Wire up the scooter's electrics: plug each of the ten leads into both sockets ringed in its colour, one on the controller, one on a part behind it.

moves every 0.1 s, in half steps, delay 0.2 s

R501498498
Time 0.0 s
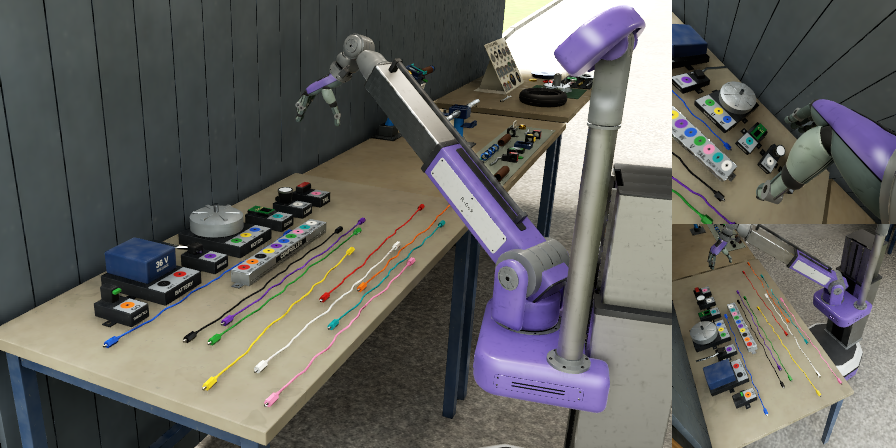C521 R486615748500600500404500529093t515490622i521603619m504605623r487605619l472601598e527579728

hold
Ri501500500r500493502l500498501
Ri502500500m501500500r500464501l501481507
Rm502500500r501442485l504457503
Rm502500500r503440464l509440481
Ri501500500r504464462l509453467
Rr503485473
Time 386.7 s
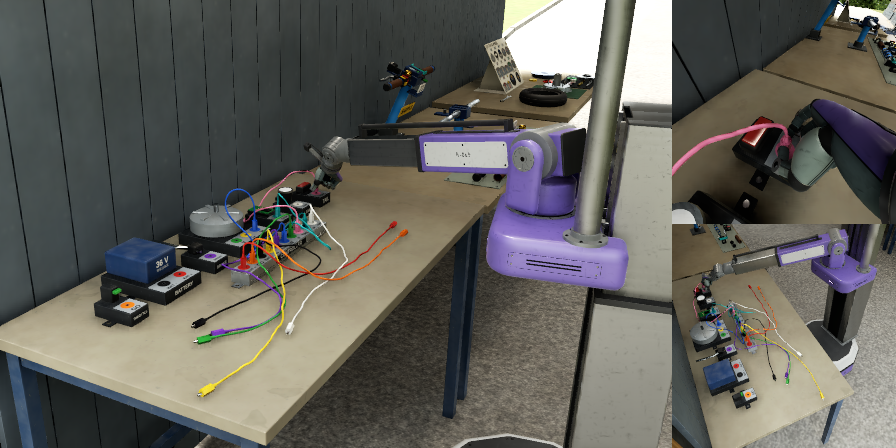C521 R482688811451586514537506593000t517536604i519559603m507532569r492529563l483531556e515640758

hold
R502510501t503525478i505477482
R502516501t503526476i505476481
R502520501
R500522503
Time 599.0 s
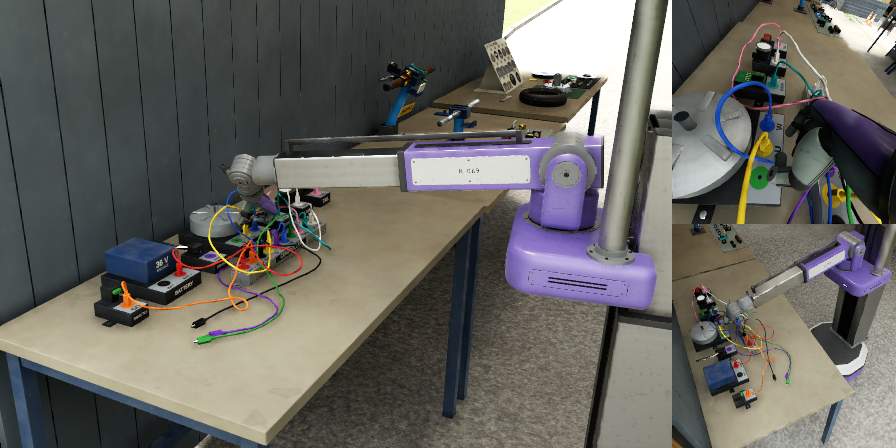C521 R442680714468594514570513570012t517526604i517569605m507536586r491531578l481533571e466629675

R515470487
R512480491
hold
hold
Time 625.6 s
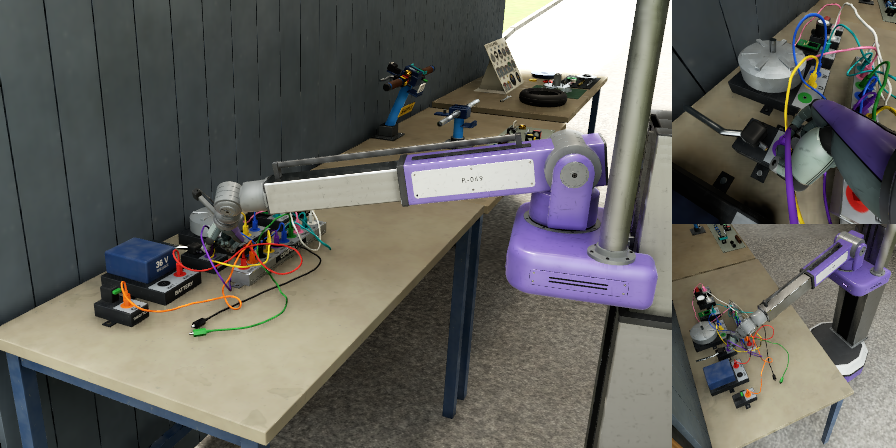C521 R418689683447585502538521590000t520536604i520558602m507532570r492529563l483531556e460637651

R497524498
hold
hold
R498508499
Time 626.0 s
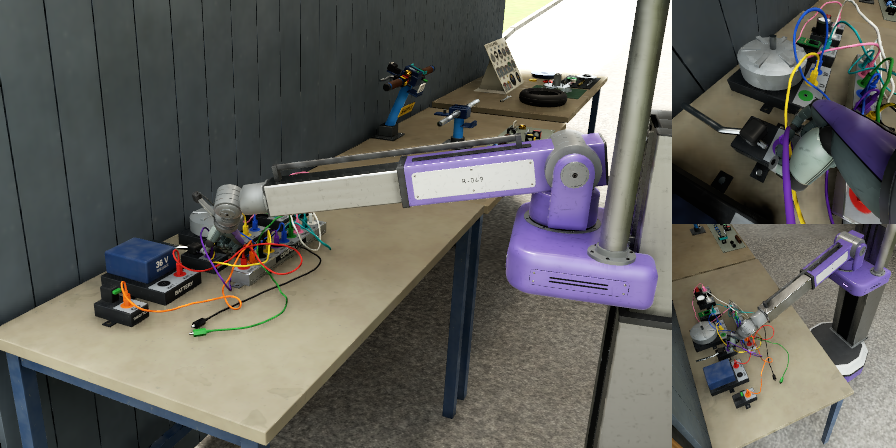C521 R418690683447585502538521590000t521536604i520558602m507532570r492529563l483531556e460638651

R500502500
R502494501
R503490502
R503490502
Rt501523482i504480485l501500500
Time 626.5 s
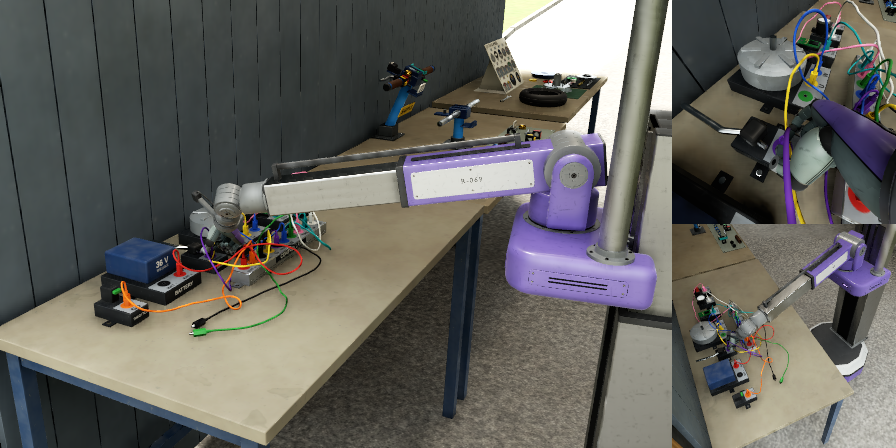C521 R418689683448585502538521590000t520536605i519558603m507532570r492529563l483531556e460638651

Rt502525480i505478483
Rt503527477i506476480l501500501
R503494500t503528477i506476479
R503500500t501522483i504482486m500500503r499500503l500500502
R503506500t499505494i501497497m500501506r499501507l500500509
Rt497492499i498509502m500503514r499502512l500500510
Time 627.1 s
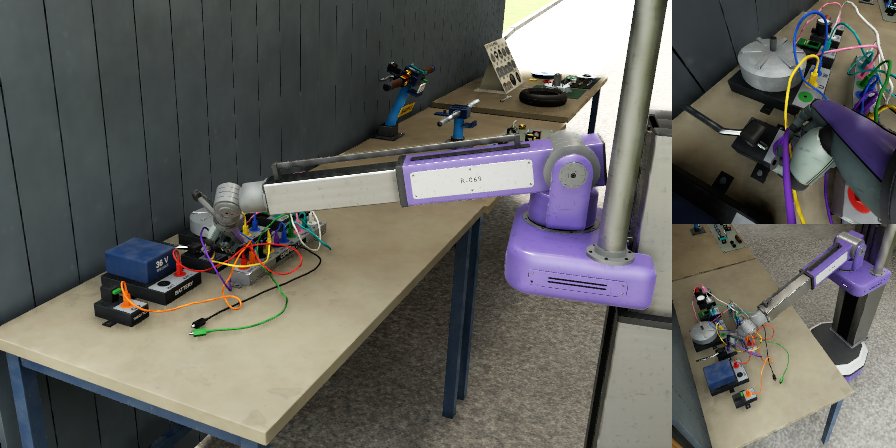C521 R418689683448585502538521590000t519536605i519558603m507532570r492529563l483531556e461637651

Rt498490500i498511503m500502509l500501511
R507496500t497489501i498511503m500501504r500502507
R511486499t499495500i499505501m500501503r500501503l500501505
R519474495496498492500t500500499l500501502
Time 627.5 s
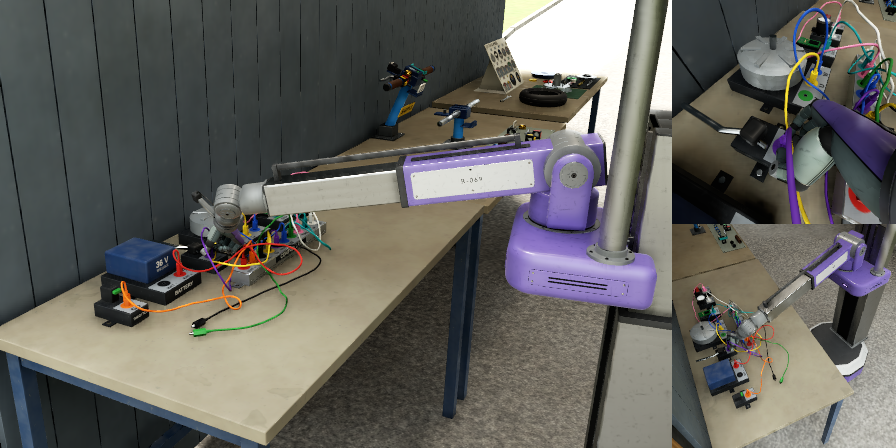C521 R418690683448585502538521590005t517530604i518565605m507534581r491530575l482531566e460638651

R525464491492496484500i500499499m500501503
R529456489490494474500m499501503l500501501
R530454488486492466500i500499500
R527456488482492461500m500501502
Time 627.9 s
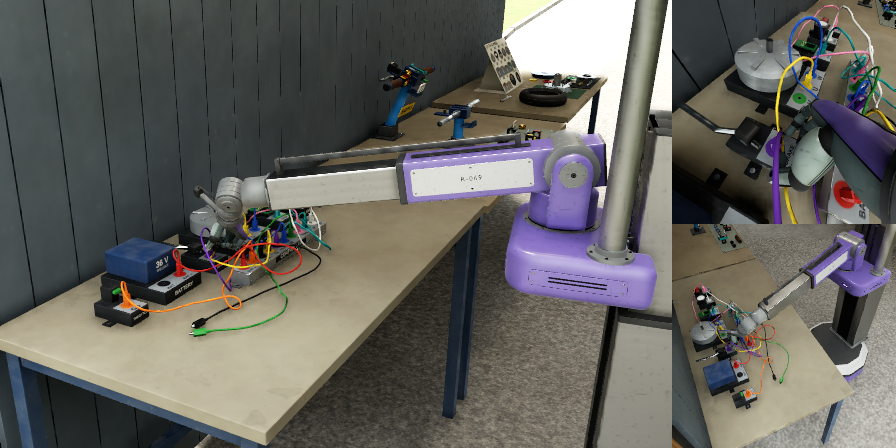C521 R421686681452588499538522590012t517526604i517570606m507535584r491532578l482532570e462633651

R525460491482492464500
R523464493490494477500
R520470493
R514480495498500499500
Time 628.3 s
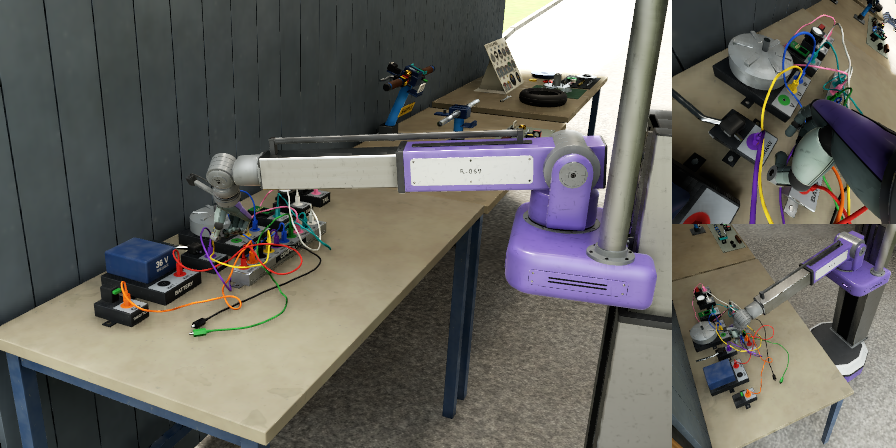C521 R427677678476596487538521590011t517527604i517569606m506536586r491532578l482532570e457621653

hold
hold
R502498501
hold
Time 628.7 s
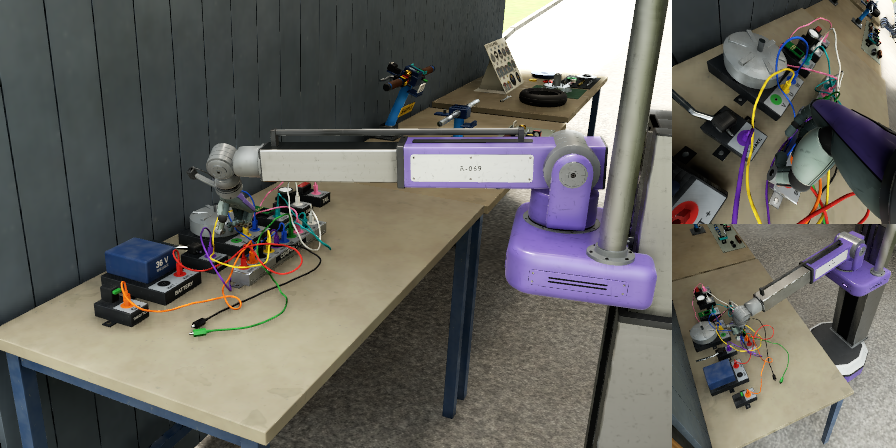C521 R430673677480597485538521590011t517527604i517569606m507536586r491532578l482532570e458617653

R503492500
R503484500
R503472500
R503464500500498500500
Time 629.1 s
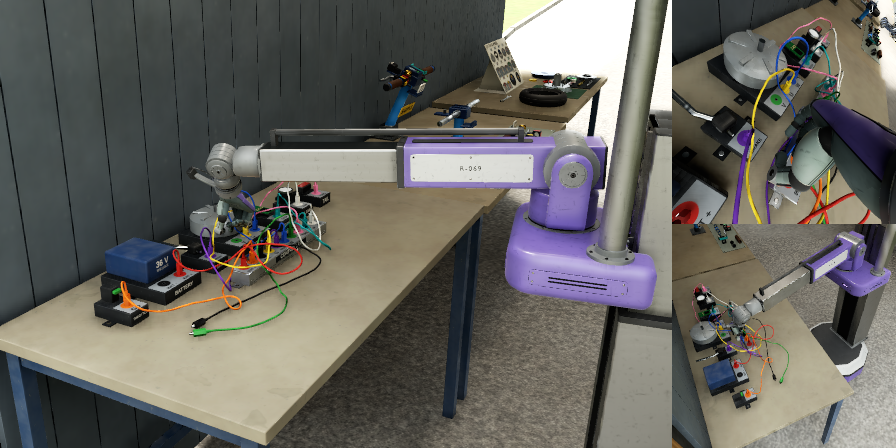C521 R430673677480597485538521590011t517527604i517569606m507536586r491532578l482532570e458617653

R501462498498494499500
R501468496494490498500
R502478491492486497500
R504484488491480495500
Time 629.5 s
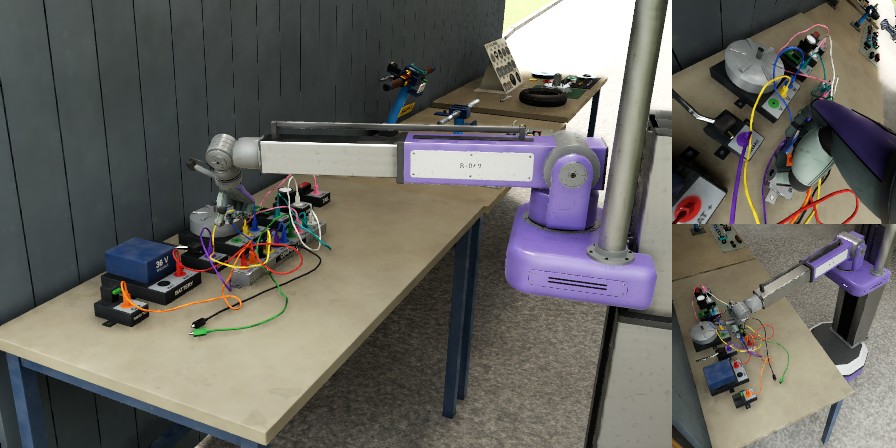C521 R430667677481597485537522590011t517527604i517569606m507536586r491532578l482532570e458611653

R503486482489474494500
R503486480488468493500
R503484477485462493500
R502484474484456495500
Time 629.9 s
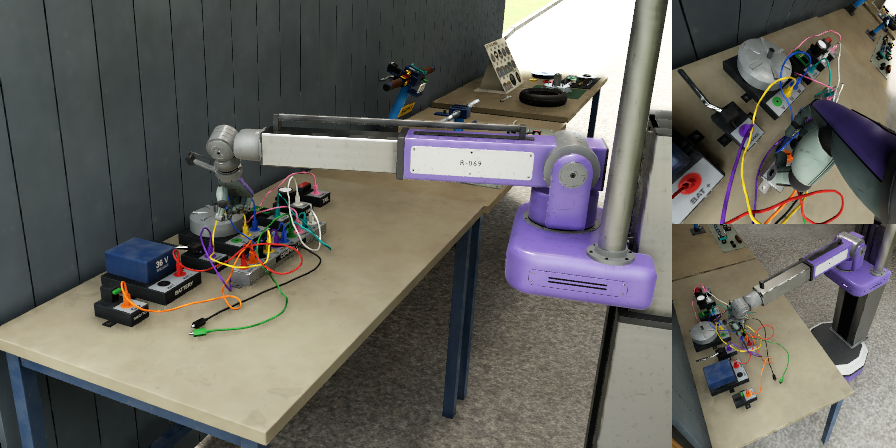C521 R430663674487596476525526593011t517527604i517569606m507536586r491532578l482532570e459608654

R503486470484448495500
R503486467482440497500
R502486461482432501500
R502486458480426503500
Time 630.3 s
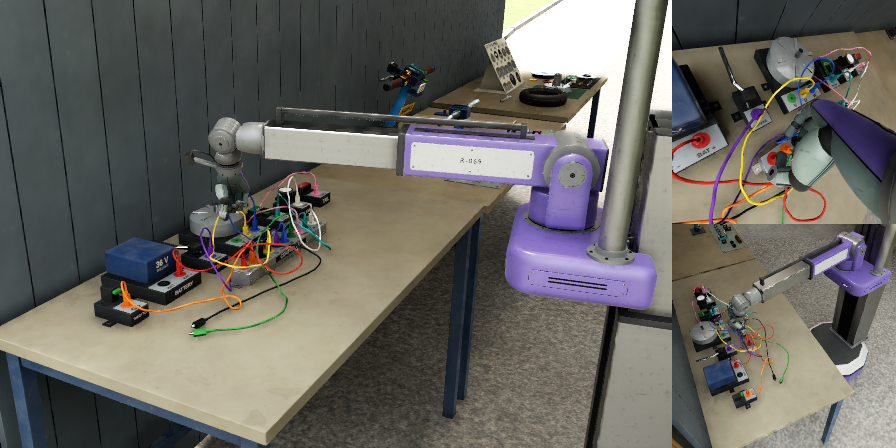C521 R431661668501593464497536593011t517527604i517569606m507536586r491532578l482532570e460604655

R503488457481422505500
R503490457483420509500
R501492456484420511500
R501494456487420513500
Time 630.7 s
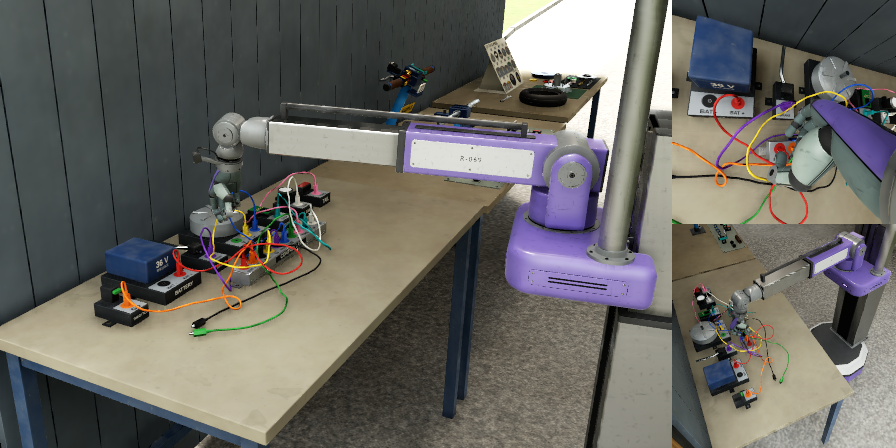C521 R432658659522588458452547574011t517527604i517569606m507536586r491532578l482532570e463602656

R501496456489422517500
R503496454490422520500
R503498454491424521500
R503502454493424525500
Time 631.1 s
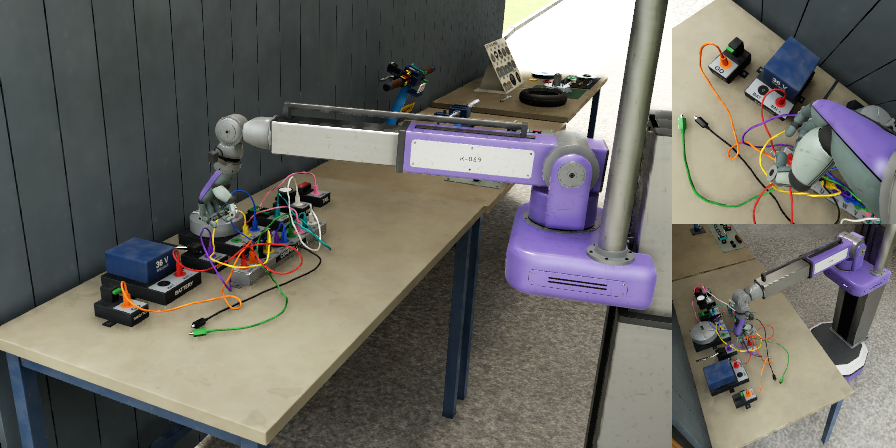C521 R432657650536587467416546530011t517527604i517569606m507536586r491532578l482532570e464602656

R504504452495426529500
R502506451497428530500
R502508451497428533500
R503510454498430536500
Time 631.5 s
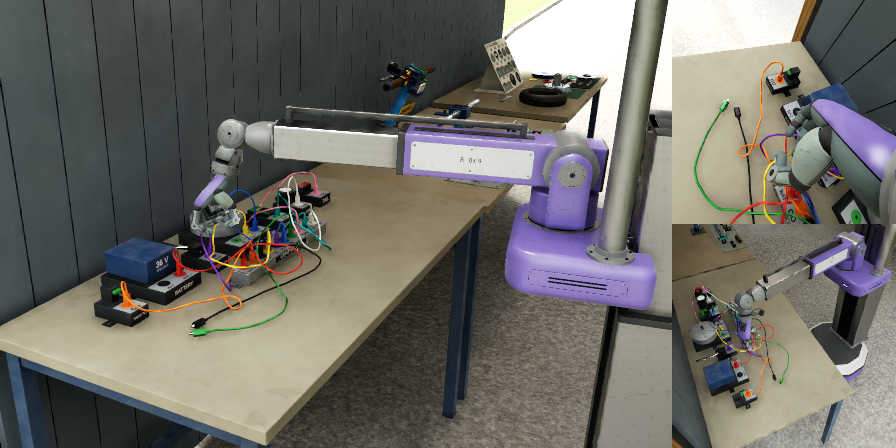C521 R433658640534592483407530478011t517527604i517569606m507536586r491532578l482532570e466604653

R504512455498434539500
R504514452497436540500
R504516452500438543500
R504518452500442546500
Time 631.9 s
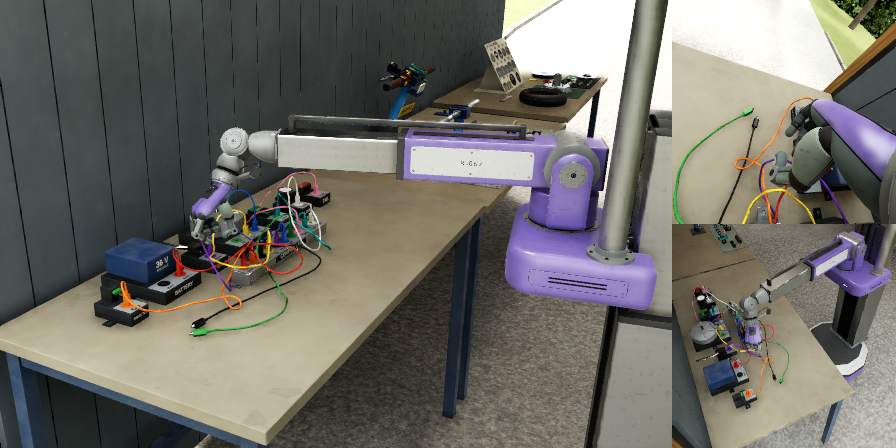C521 R432660631515599495425508435011t517527604i517569606m507536586r491532578l482532570e468609650

R504522452499442547500
R505522454499446547500
R504524455498448549500
R506522456496452548500
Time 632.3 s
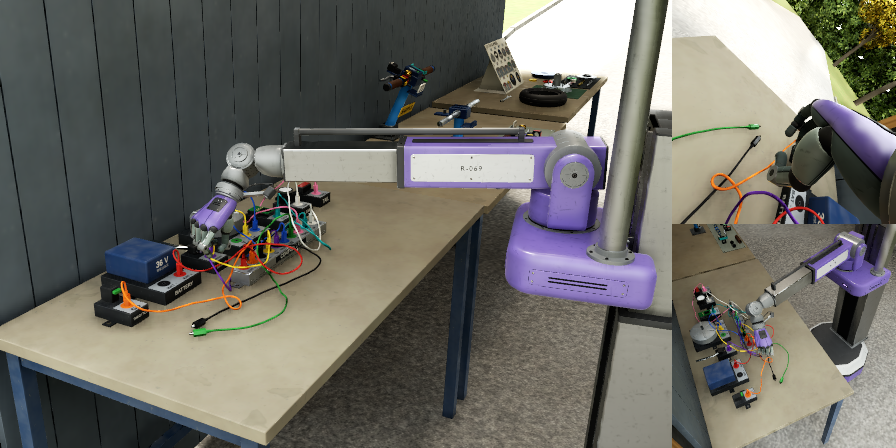C521 R431665620485599494461489409011t517527604i517569606m507536586r491532578l482532570e471616646

R504524458499456547500
R505522461500462546500
R505522464501470541500
R504522468502474540500
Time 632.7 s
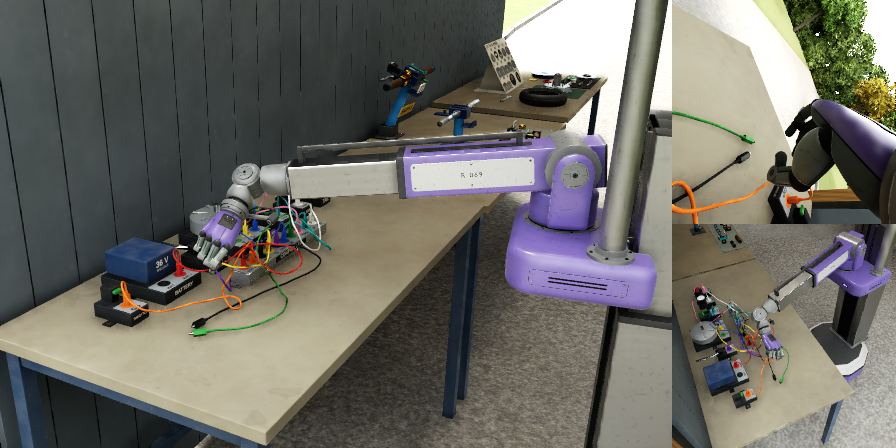C521 R431670610456588482500480402011t517527604i517569606m507536586r491532578l482532570e474626643

R504520472503480535500
R503518477504486531500
R503516480504488528500
R503514482502490524500
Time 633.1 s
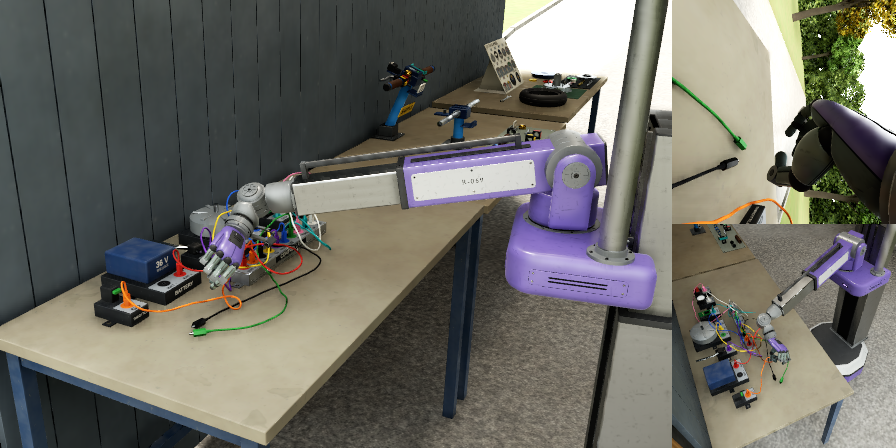C521 R431674603437573473524485404011t517527604i517569606m507536586r491532578l482532570e477634640

R505514486501494518500
R505516491502496514500
R504516495501496508500
R502518497499498504500
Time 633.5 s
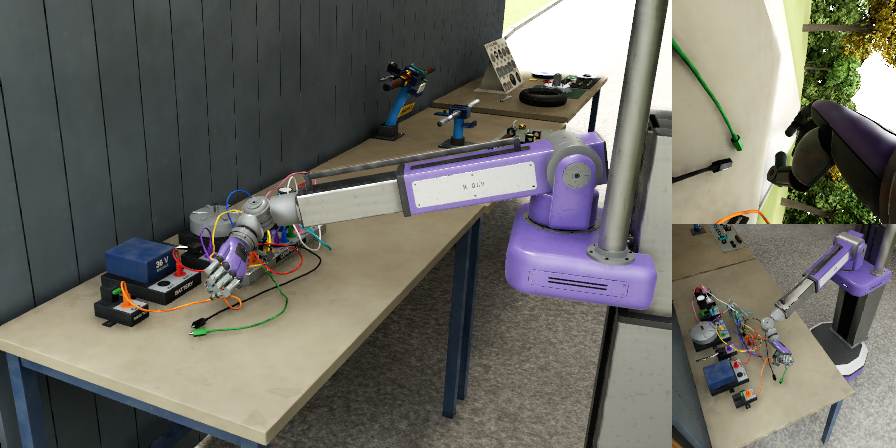C521 R431678599428562469533491406011t517527604i517569606m507536586r491532578l482532570e480640637

R503516500
R502512501
R502504501
hold
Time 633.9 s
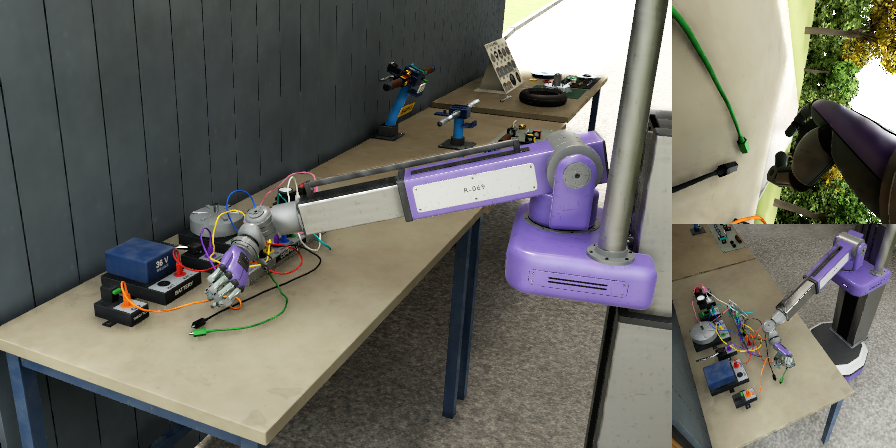C521 R431681598426559468535493406011t517527604i517569606m507536586r491532578l482532570e481644636

hold
hold
R502510501t501503500i501496499
R501526498501502498500
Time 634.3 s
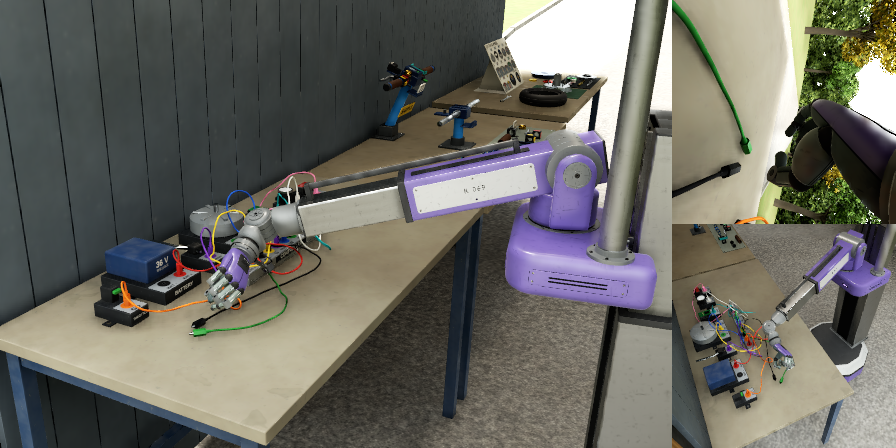C521 R431682598426559468535493406011t517527604i517569606m507536586r491532578l482532570e481645636

R501540496502504497500t501510497i502490495m500499497r500499496l501499498
R501546496502504497500t500501500i500499500m500500501r500500499l500500501
R502548497502504497500t500503499i500496499m500500499r500500499l501500500
R501546498t500497501i499504502m500501502r500500501l500501502
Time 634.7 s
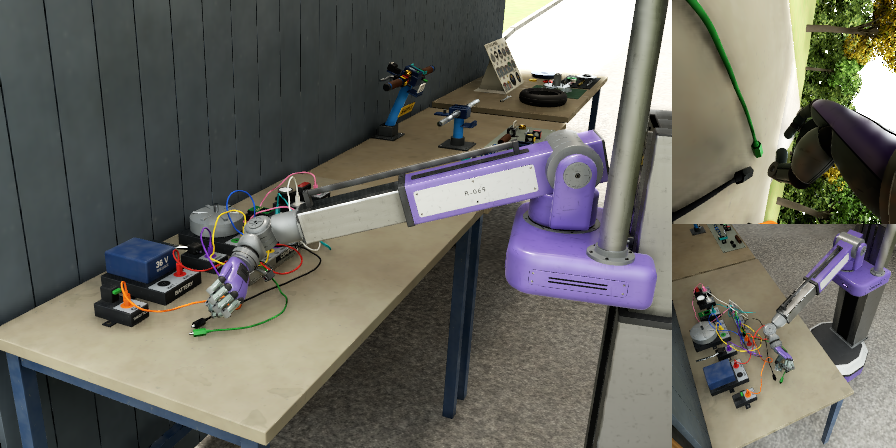C521 R431689597426560470533493406001t518533602i519562603m507536585r491531577l482532569e480649635

R503534500500502497500
R502520501
R502508494
R503502487
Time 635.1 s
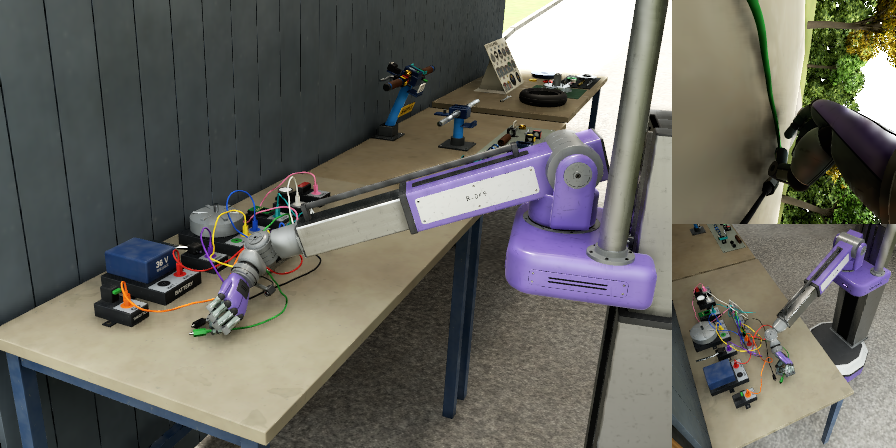C521 R431698596427562472531493405005t518531603i518565604m507537587r491531578l482532570e480657634

R500498477502496501500t500499501
R499498472500492500500
R496498469500488500500
R495498471499486502500
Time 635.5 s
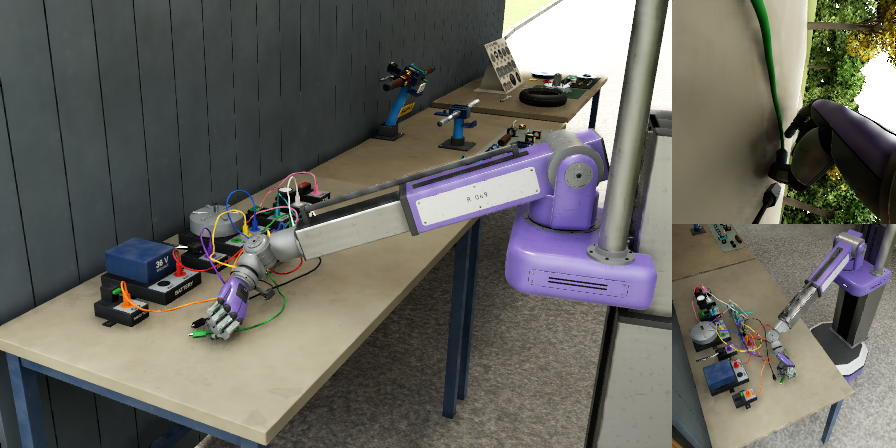C521 R430698593427562471533494406006t518530604i518566605m507537587r491531578l482532571e480658632

R495498474499486502500
R496498479500486500500
R498498486500490500500
R499498494500494500500
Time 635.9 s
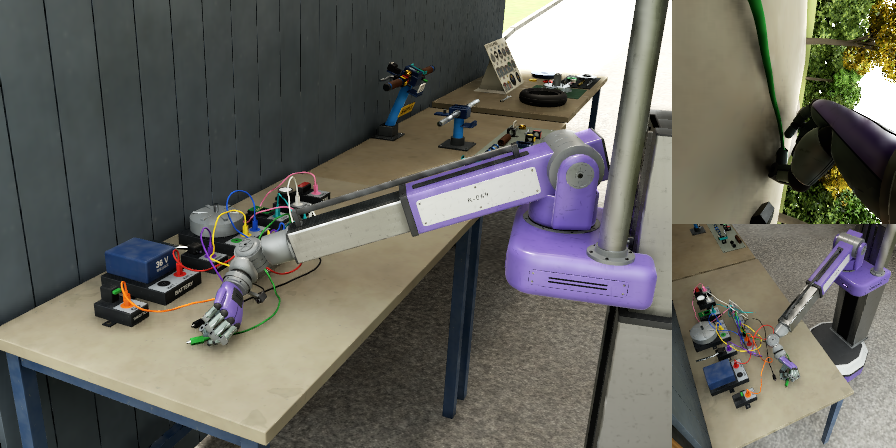C521 R429698587430561464541494409006t517530604i518566605m507537587r491531578l482532571e475658628

R501498498
hold
hold
hold
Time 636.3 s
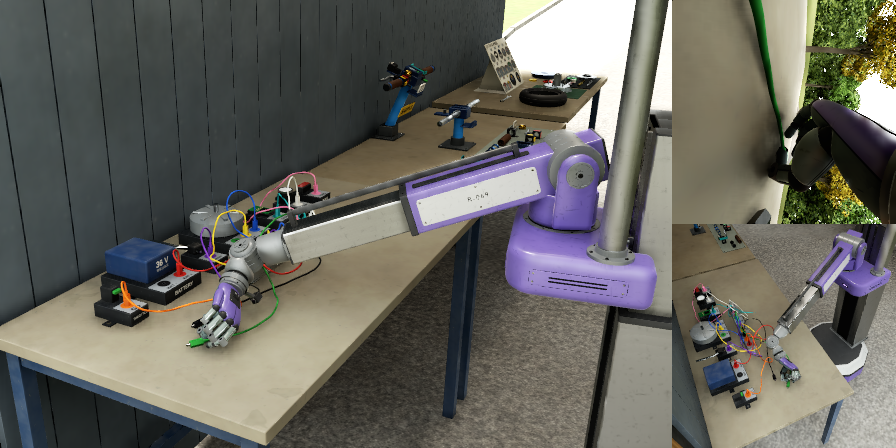C521 R429699585431562461545494411006t517530604i518566605m507537587r491531578l482532571e473658627

R495498506498494503500
R490498510495488506500
R484500505495490506500
R482502497
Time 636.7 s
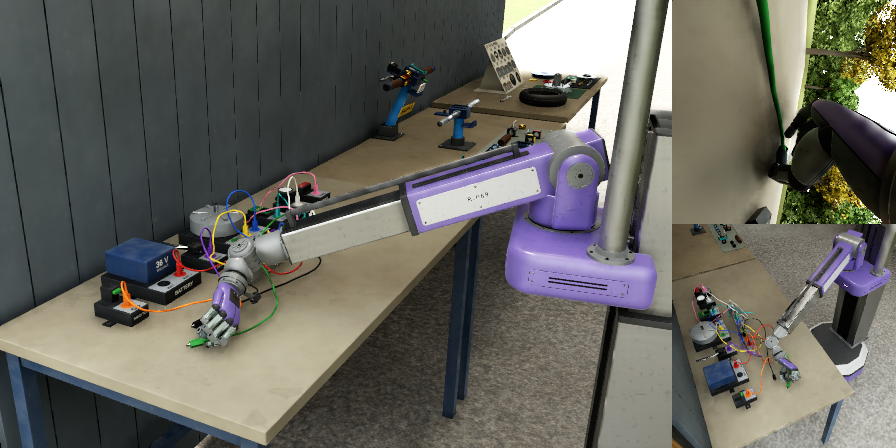C521 R428698585432560459548494412006t517530604i518566605m507537587r491531578l482532571e472658628

R489504494t501500501
R494506495
hold
Rt503499502
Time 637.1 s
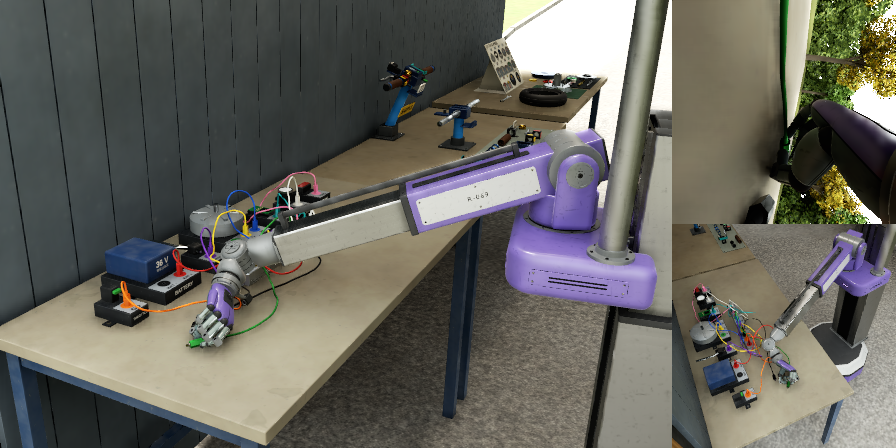C521 R426699585432558456550493414005t516531603i518566605m507537587r491531578l482532571e467660629

hold
Rt504498502
Rt503500501i500499500
Rt502504501i500496500
R501506498
R501506498i501495500
Ri501495499
Rt502500500
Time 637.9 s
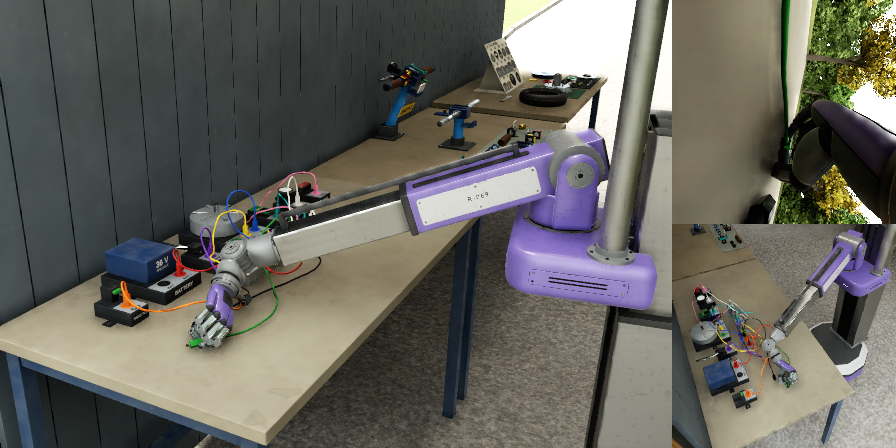C521 R425699585432558456550493414002t515533603i518563605m507537587r491531578l482532571e467660629

Rt502500499i500497498m500499499r500500499l501500500
Rt503503498i501495497m500498496r500499496l501499497
R500504503t503506497i502493496m500498496l502499496
R500492503i501493497m500498496r500499496l502499496
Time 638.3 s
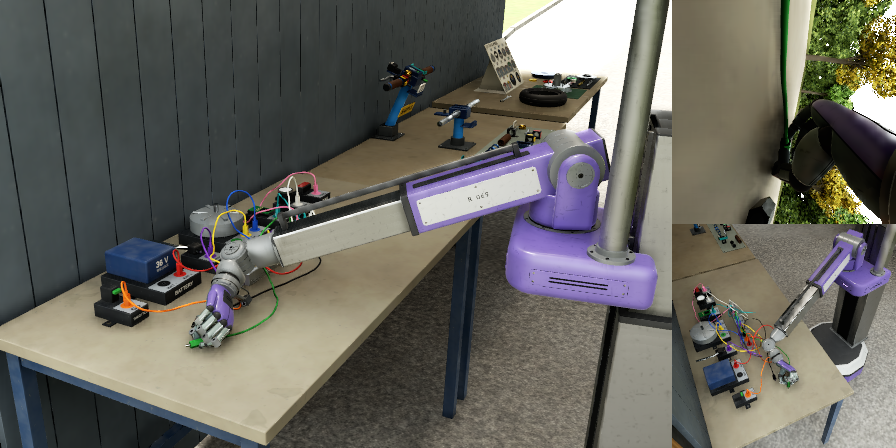C521 R425699584432558455550493414001t515534603i518562604m507536586r491531578l482532570e467660629

R502480504t502506498i501493497m500498496r500499496l502499496
R503468502500500500500t501505498m500498496r500499496l501499496
R503466502t500503499i500497500m500499496r500499496l501499496
R503478502t500502498i500498500m500499496r500499496
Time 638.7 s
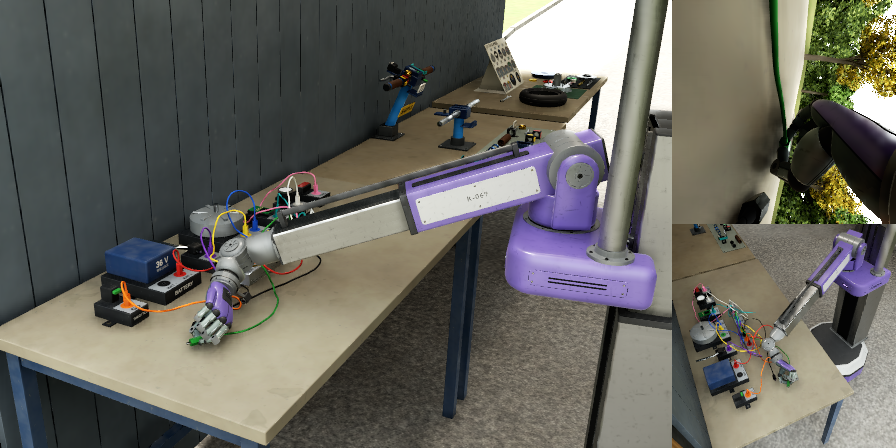C521 R425697585432559456550493414000t517534604i519560603m507534581r492530573l483531565e467659629

Rm500499496r500499496l500501498
Rm500500497
Rr500500497
hold
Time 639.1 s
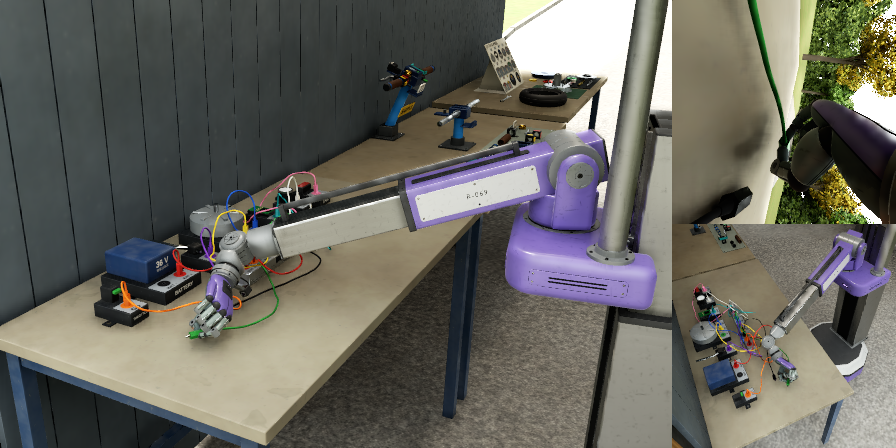C521 R425693585432559456550493414000t518535604i518561605m507532576r492529569l483531560e467655629

Ri501496498r500501498l501500501
R502492501t499505497i501493497
R502488501t500508495i502491495m500500498r500500497l501500500
R504478501m500500497r500500496l500500499
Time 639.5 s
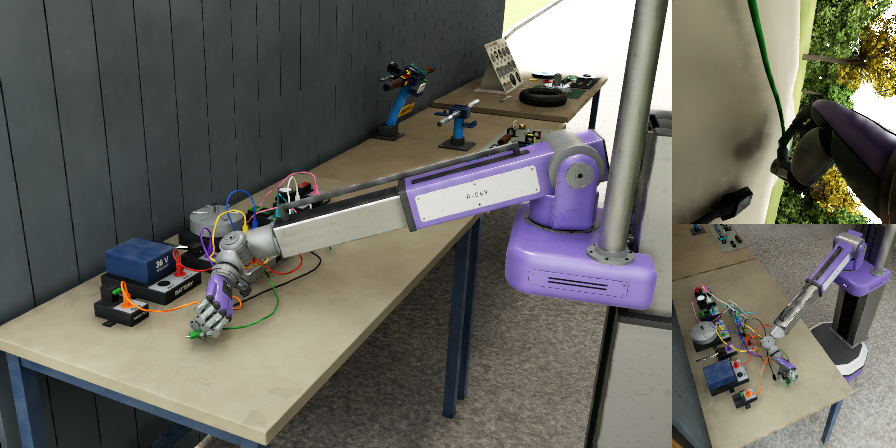C521 R425693585432559456550493414000t518535604i519561604m507533575r492529568l483531560e467655629

R504470501t501510495i502490495m500500497l500500498
R506468502501500498500m500500497r499500496
R509472505501502496500t500511494i501491496
R512476507500502493500
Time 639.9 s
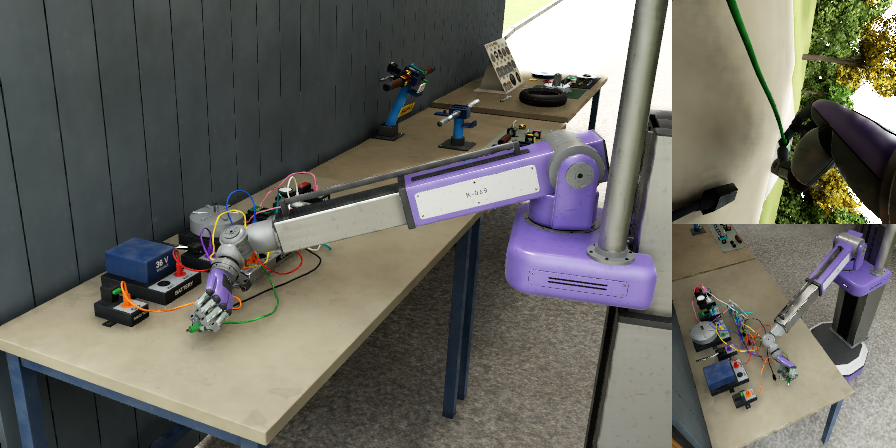C521 R426689585432559456550493414000t517535604i519559603m507533572r492529565l483531558e468652629

R514474511501504488500
R515470517502506484500
R517468521501508478500
R519464525501512476500
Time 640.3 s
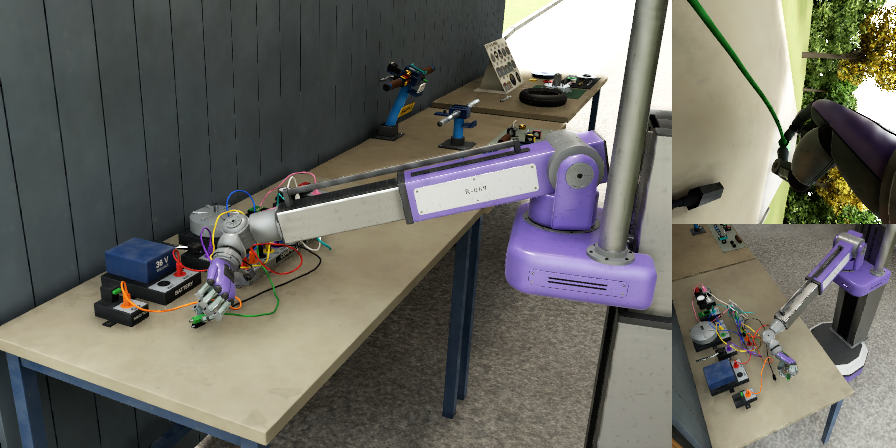C521 R428684587435564458548491413000t517535605i519559604m507533570r492529564l483531557e469646629

R521460529502514471500
R522456534502518468500
R522454537504522465500
R524454541504530462500
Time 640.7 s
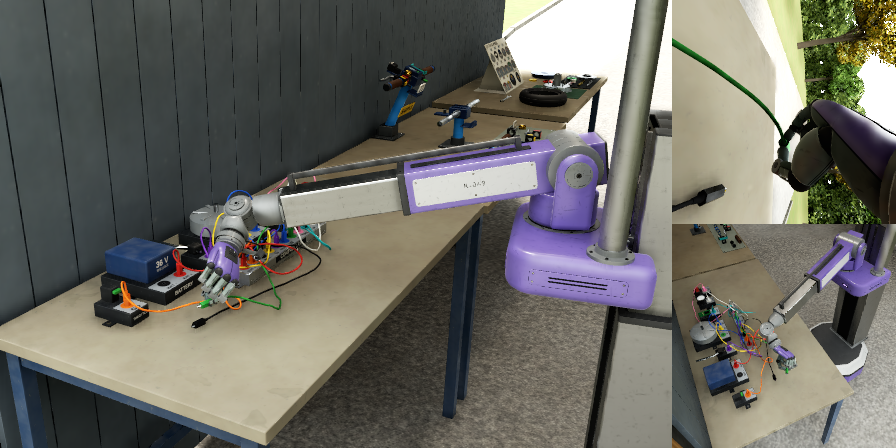C521 R432677592445576465537484409000t517535605i519559604m507533570r492529564l483531557e470638632

R525452547504536462500t501512492i502491495l501500500
R525450552506544462500t501511492r500500498
R526448555508550460500
R526450558509556459500
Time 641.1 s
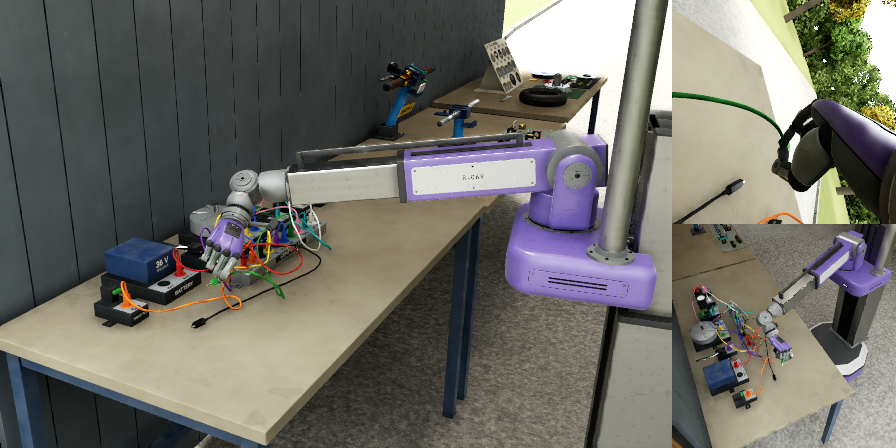C521 R436668602461589478511481402000t517535604i519559604m507533570r492529564l483531557e474626636

R525452562510562460500t501513491i502490494
R524452564509566459500t501512492i501491495m500500499
R524452564506568462500t501514491i501489494
R521456564502570464500t502516489i501487492
